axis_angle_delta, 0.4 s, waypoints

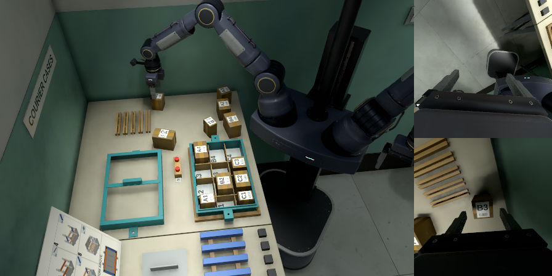R 202 -686 100, 0 0 -100, -90 -43 0, 77. L 288 332 311, 0 0 -100, 0 -100 0, 110. Base. Camera 1108 196 1135, -56 -37 -74, -55 84 0

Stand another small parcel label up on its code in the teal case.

right position: 0.1 0.2 -3.9
left position: 0.0 0.0 0.0; rotation: -0.75 -0.66 -0.01 0.1
base: 0.0 0.0 0.0
